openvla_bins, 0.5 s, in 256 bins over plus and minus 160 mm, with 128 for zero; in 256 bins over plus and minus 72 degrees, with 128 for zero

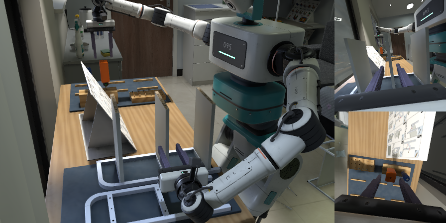R -312 -276 1532, 0 90 43, -97 11 -23, 65. L 7 118 970, -25 -42 87, 97 -11 23, 45. Base. Camera 675, 0 -90 -43

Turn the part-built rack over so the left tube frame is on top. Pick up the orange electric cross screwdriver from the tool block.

128 140 134 128 128 128 130 125 122 143 127 127 127 89 128 128 128
